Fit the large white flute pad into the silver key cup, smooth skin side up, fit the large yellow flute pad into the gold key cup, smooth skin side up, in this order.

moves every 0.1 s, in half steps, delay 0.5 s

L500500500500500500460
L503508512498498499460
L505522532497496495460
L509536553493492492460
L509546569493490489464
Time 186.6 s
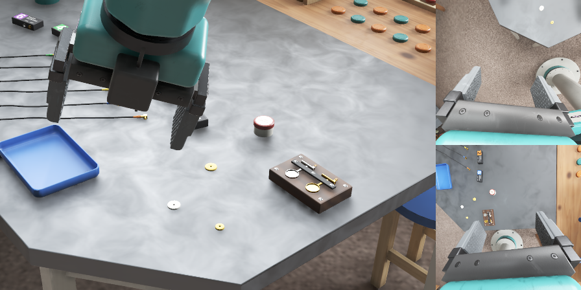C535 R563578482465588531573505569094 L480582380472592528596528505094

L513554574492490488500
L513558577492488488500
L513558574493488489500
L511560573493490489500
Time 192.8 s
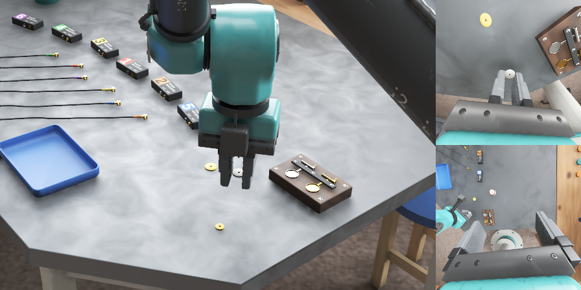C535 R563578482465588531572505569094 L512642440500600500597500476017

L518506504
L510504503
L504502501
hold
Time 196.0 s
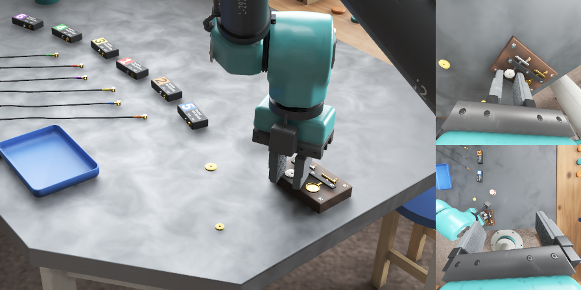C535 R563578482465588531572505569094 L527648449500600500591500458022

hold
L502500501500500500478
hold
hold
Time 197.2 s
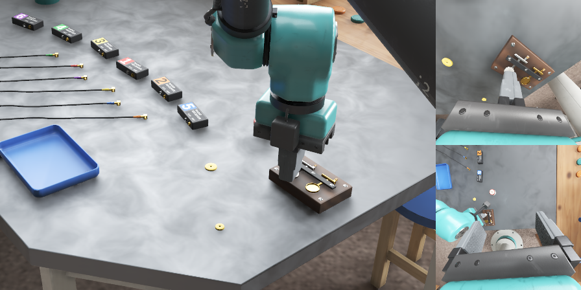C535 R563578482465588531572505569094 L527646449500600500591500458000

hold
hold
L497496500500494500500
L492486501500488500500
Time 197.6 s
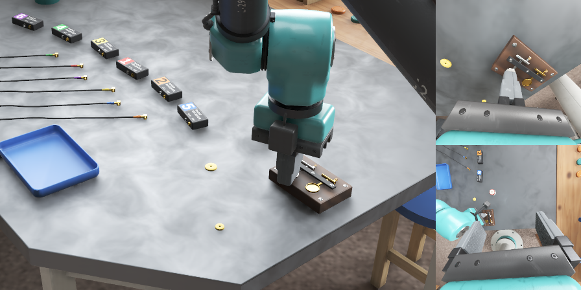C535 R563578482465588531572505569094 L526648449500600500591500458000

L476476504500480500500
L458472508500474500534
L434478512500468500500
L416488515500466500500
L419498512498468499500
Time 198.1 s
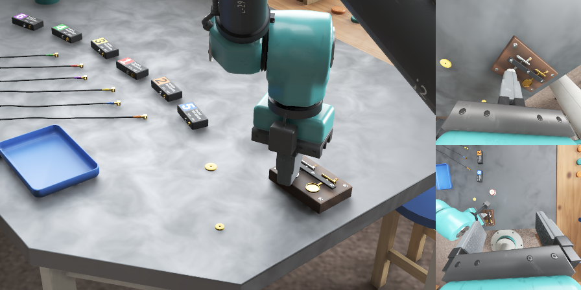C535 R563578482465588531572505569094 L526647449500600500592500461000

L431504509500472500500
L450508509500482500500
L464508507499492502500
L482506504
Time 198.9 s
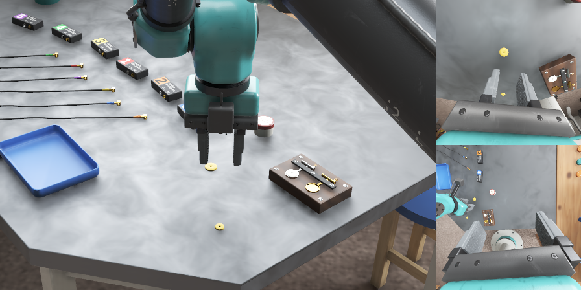C535 R563578482465588531572505569094 L501643453501600500600499499034

L500510510
L501518518
L501528518
L499532514
L500528510
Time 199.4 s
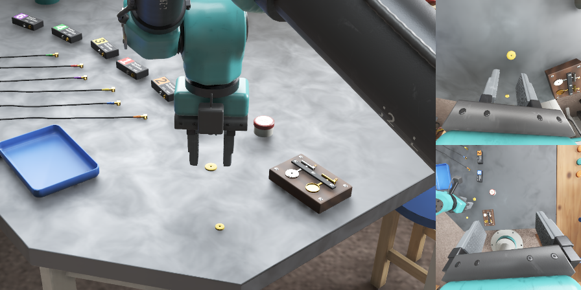C535 R563578482465588531572505569094 L500643453500600500600500499034

L501520506
L500512500
hold
hold
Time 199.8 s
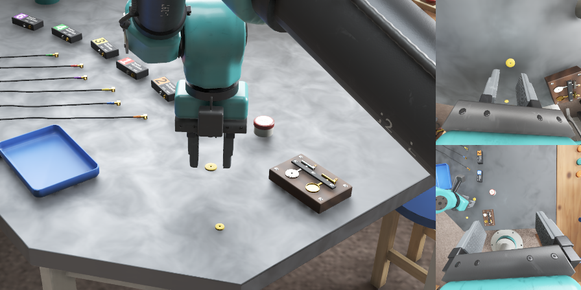C535 R563578482465588531573505569094 L500648457500600499600500499034

hold
L500502500500498500489
L500504500
L500506500
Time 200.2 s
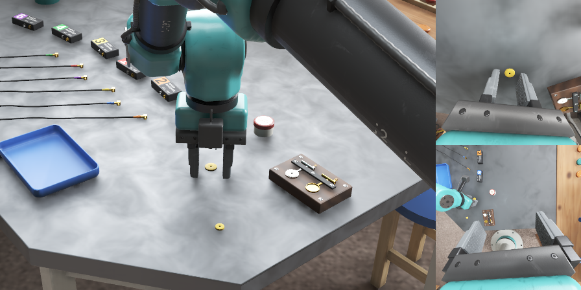C535 R563578482465588531572505569094 L500652458500600499600500499034

hold
L500502500
L500502500
hold
hold
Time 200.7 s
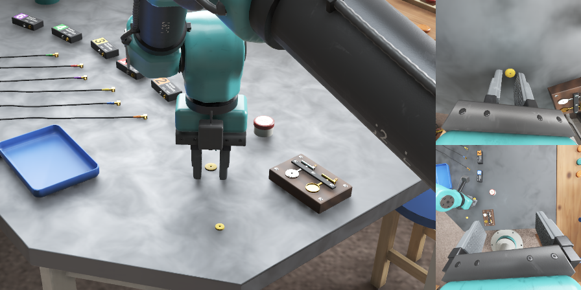C535 R563578482465588531572505569094 L500652457500600499600500500023

L500502500500500500497
hold
L500502500500500500497
hold
L500502500500502500497
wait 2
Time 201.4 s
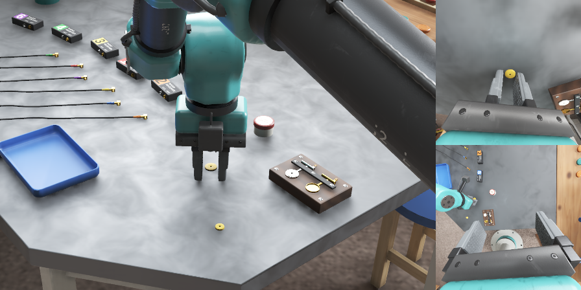C535 R563578482465588531572505569094 L500653457500600500600500500020

hold
hold
hold
L503492500500504500500
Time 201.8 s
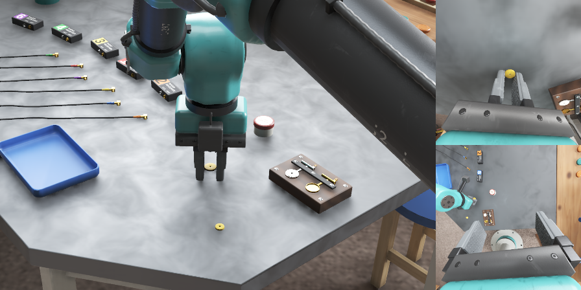C535 R563578482465588531572505569094 L500653457500600500600500499017

L507478498500508500500
L520464488500516500500
L534458476500524500500
L553462463500528500500
L568472449498530499500
L576482443498530499500
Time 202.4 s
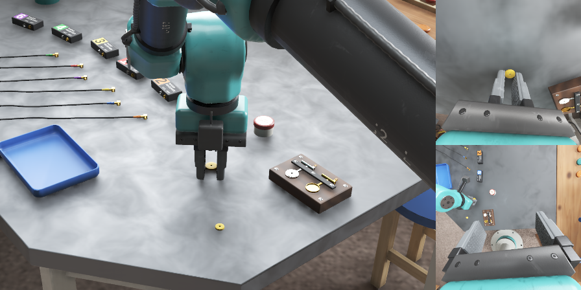C535 R563578482465588531572505569094 L500652457500600500600500497017

L576492443500528500500
L568500449500524500500
L555506459498520499500
L539508470498514499500
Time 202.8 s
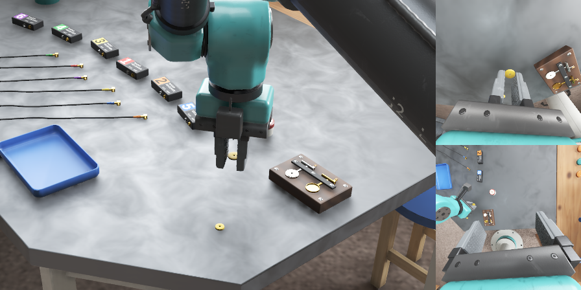C535 R563578482465588531572505569094 L511643449499600500597501476017

L526508480
L516506487
L508504493
hold
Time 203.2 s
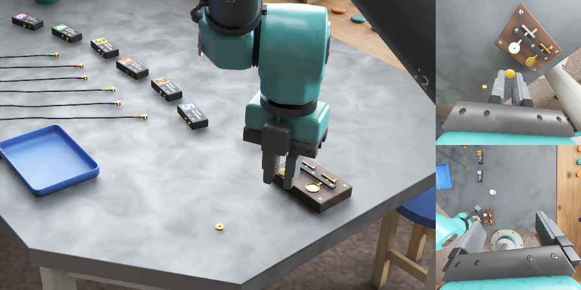C535 R563578482465588531572505569094 L526642438499600500591501458017

L501500498
hold
hold
L505502509
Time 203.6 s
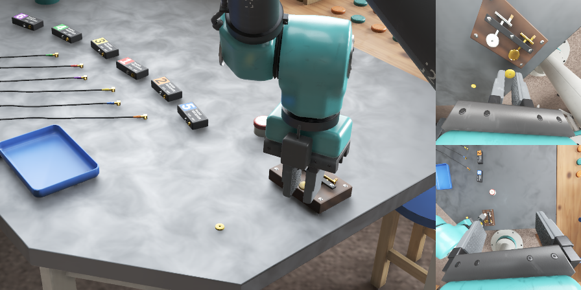C535 R563578482465588531572505569094 L530644435499600500590501455017

L511504519
L511508524
L510510523
L508510516
L505510509
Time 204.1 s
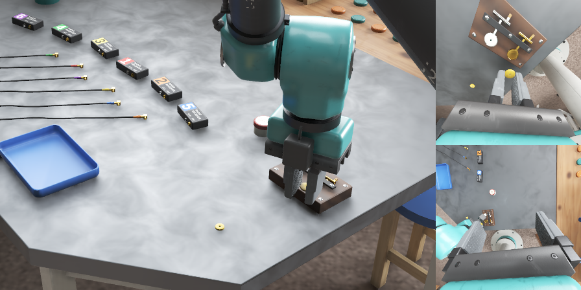C535 R563578482465588531572505569094 L530644435500600500590500456017

L502508504
L502506501
L500504500
hold
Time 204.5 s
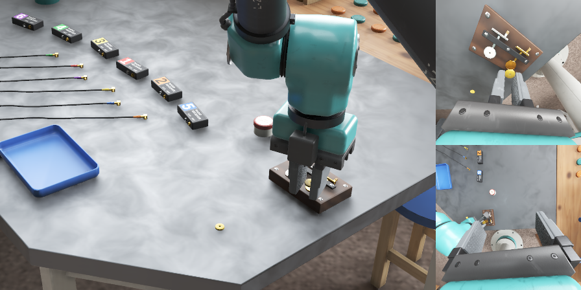C535 R563578482465588531573505569094 L532645440500600500590500456017

hold
hold
hold
L499502502
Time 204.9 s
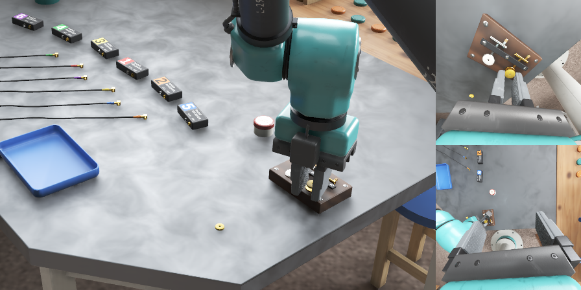C535 R563578482465588531572505569094 L533647441500600500590500456017

L499504502
L500506500
hold
L500502500
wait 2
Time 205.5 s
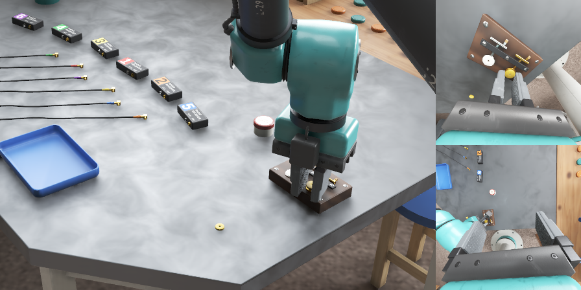C535 R563578482465588531572505569094 L533648441500600500590500456017

L500502500500500500505
hold
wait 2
L500496500
L500490500
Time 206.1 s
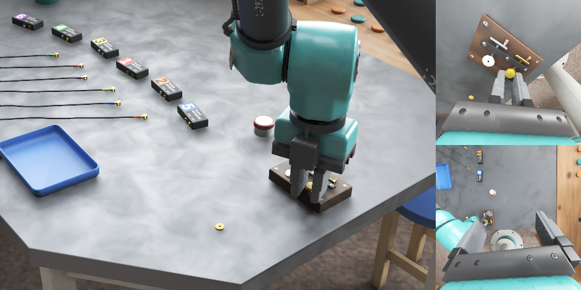C535 R563578482465588531572505569094 L533648441500600500590500456021

L500488500
L502492501
L502496501
hold
L500500500500500500478
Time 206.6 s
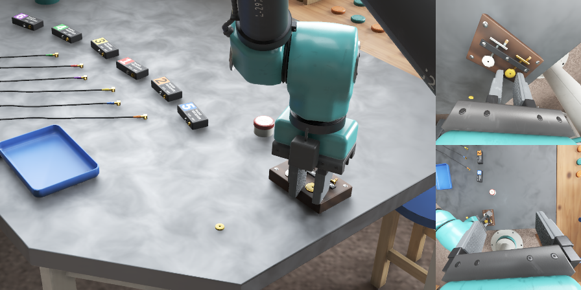C535 R563578482465588531572505569094 L533648441500600500590500456022

hold
hold
hold
hold
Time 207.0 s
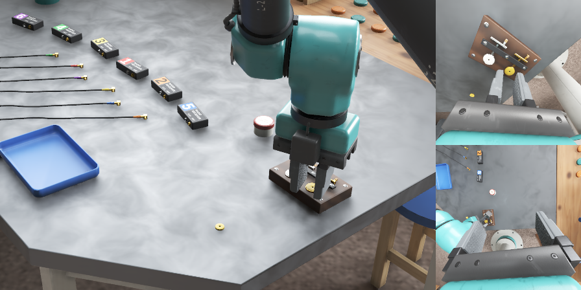C535 R563578482465588531572505569094 L533646441500600500590500456022

L498504499
L498510499
L500510500
L502508501
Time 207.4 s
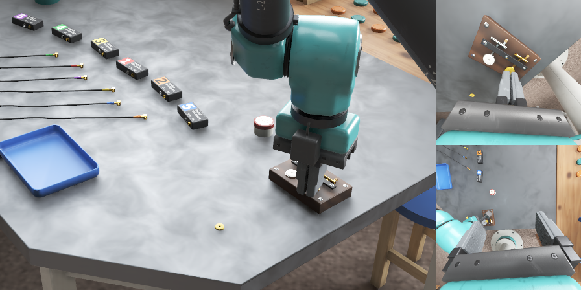C535 R563578482465588531572505569094 L533646441500600500590500456000

L500506500
hold
hold
L500480500
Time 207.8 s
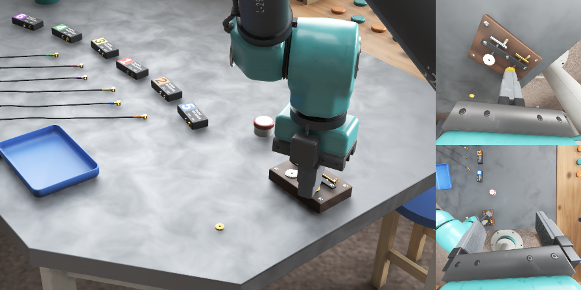C535 R563578482465588531572505569094 L533647441500600500590500456000

L498456499500500500540
L498440496500500500540
L497442495498500499540
L498450496500500500540
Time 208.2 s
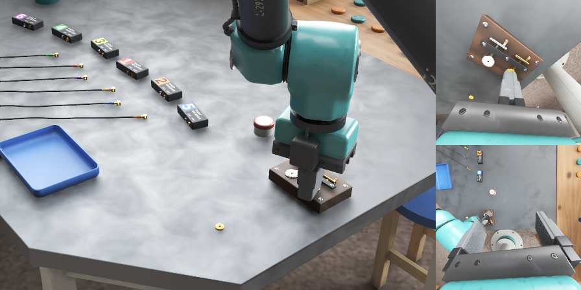C535 R563578482465588531572505569094 L533648441500600500590500456000

L498464496500500500540
L500482497500500500540
hold
hold
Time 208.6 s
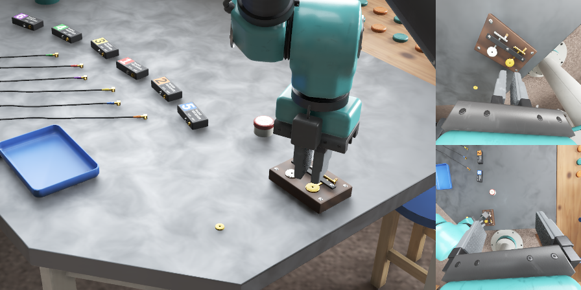C535 R563578482465588531572505569094 L533638440500600500590500456017

hold
hold
hold
hold
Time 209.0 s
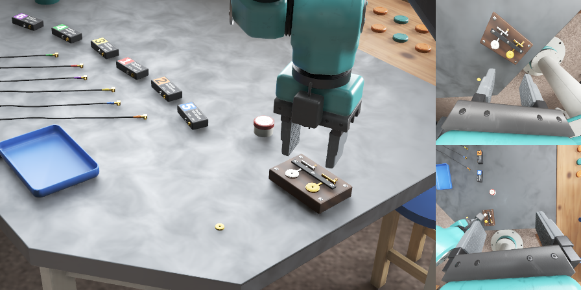C535 R563578482465588531572505569094 L532631440500600500590500456053

hold
hold
hold
hold
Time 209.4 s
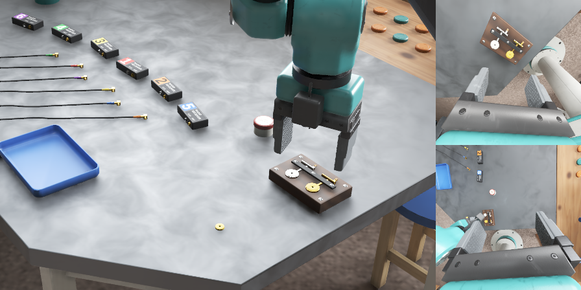C535 R563578482465588531573505569094 L532632440500600500590500456070

hold
hold
hold
hold
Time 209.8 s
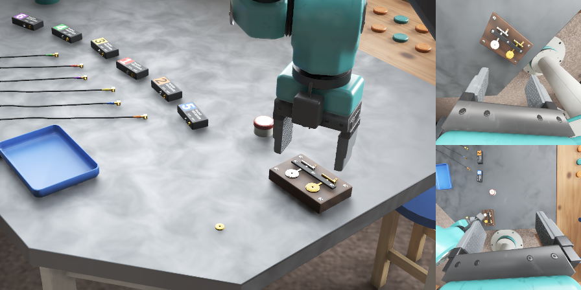C535 R563578482465588531572505569094 L532632440500600500590500456070

hold
hold
hold
hold
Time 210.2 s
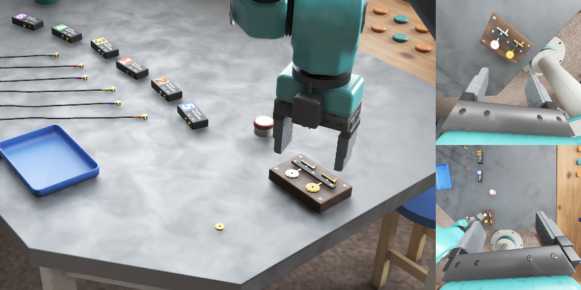C535 R563578482465588531572505569094 L532632440500600500590500456070

done
